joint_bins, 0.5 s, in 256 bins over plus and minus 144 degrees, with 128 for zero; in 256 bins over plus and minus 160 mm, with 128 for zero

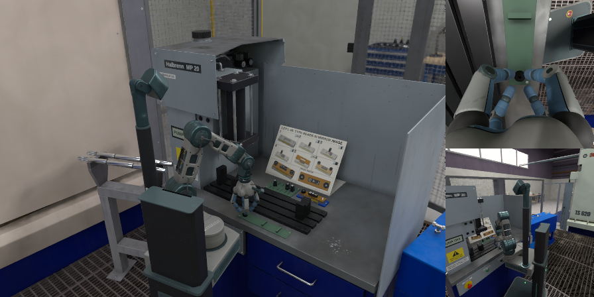R joints -72 108 14 123 0 44 -157, 371 -26 34, 0 1 -100, -52 85 1, 33, tips 0 -26 158, 26 0 157, 0 26 157, -26 0 158. Torso joints 571. Base. Camera -967 -645 1034, 80 43 -42, 46 -89 -4

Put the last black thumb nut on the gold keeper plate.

128 128 131 129 128 124 128 57 128 128 128 128 128 128 128 128 128 128 128 128 128 128 128 128
